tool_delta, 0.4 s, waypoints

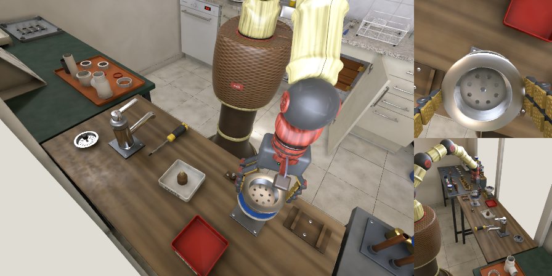R 176 469 256, 0 100 -1, -95 1 30, 112. Base. Camera 621, 5 73 68, 100 -6 0

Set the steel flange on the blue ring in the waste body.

R499501505500500500490 B500500500
